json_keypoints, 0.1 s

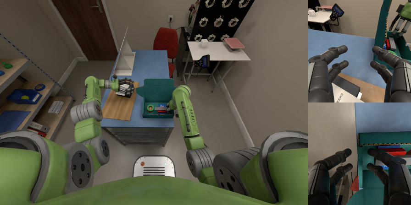R 467 -140 904, 17 0 -99, 1 100 0, 32, tips 18 -24 147, 18 24 146, -18 23 146, -18 -24 147. L 621 169 985, 19 -92 -34, -98 -20 0, 50, tips 19 33 147, 18 -33 147, -18 -33 146, -18 33 147. Base. Head 0 57. Camera 103 1 1571, 54 0 -84, 0 -100 0
{"right": {"points": [446.5, -139.9, 1022.5, 466.9, -166.1, 904.4, 467.2, -114.5, 904.3], "thumb": [18.5, -23.7, 146.7], "index": [18.4, 23.9, 146.1], "middle": [-18.4, 23.4, 146.4], "ring": [-18.4, -24.0, 146.5]}, "left": {"points": [598.1, 279.4, 1025.5, 586.7, 161.8, 984.7, 655.0, 175.9, 984.5], "thumb": [18.6, 32.8, 146.5], "index": [18.4, -32.9, 146.8], "middle": [-18.4, -32.7, 146.5], "ring": [-18.4, 32.7, 146.6]}, "base": [0.0, 0.0, 0.000], "head": [0.002, 0.998]}

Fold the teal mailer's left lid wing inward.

{"right": {"points": [446.1, -140.1, 1021.2, 466.9, -166.5, 903.1, 467.2, -114.5, 903.0], "thumb": [18.5, -23.1, 146.6], "index": [18.4, 24.4, 146.0], "middle": [-18.4, 23.6, 146.3], "ring": [-18.4, -23.6, 146.5]}, "left": {"points": [598.1, 279.5, 1025.4, 586.5, 161.9, 984.7, 655.1, 176.1, 984.5], "thumb": [18.6, 32.7, 146.5], "index": [18.4, -33.2, 146.8], "middle": [-18.4, -33.0, 146.5], "ring": [-18.4, 33.0, 146.7]}, "base": [0.0, 0.1, 0.000]}
